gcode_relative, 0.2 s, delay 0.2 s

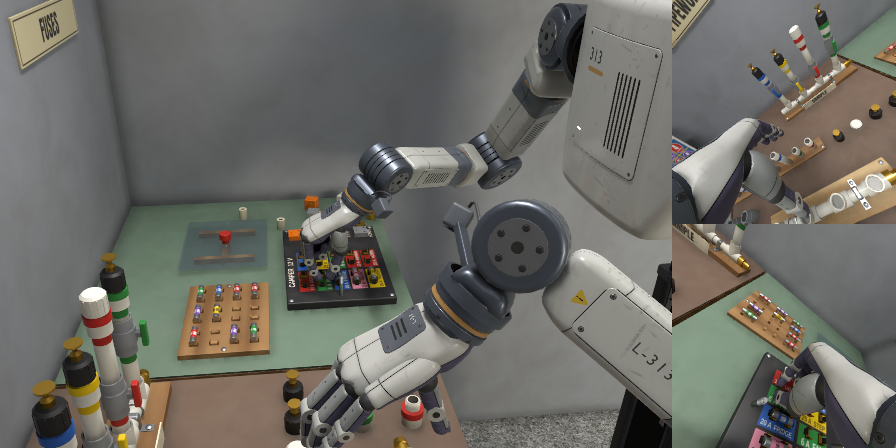R 473 -227 49, 2 0 -100, 100 -4 2, 0, tips 13 35 124, 16 55 125, 6 43 69, -10 40 61, -21 41 55. L 470 298 205, 0 1 -100, -100 0 0, 96, tips 15 12 123, 21 -106 124, 4 -106 125, -13 -107 122, -28 -104 102. Base. Camera 557 707 629, -10 -88 -46, -99 11 0

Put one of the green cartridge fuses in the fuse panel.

T1 G91 G1 X36.3 Y34.1 Z-0.7 A0.0 B0.3 C0.4 S8.4
T1 M100 (thumb) 0.9 0.7 0.0
T1 M100 (middle) 0.1 0.0 0.7
T1 M100 (ring) 0.0 0.0 1.3
T1 M100 (little) -0.2 0.0 1.0
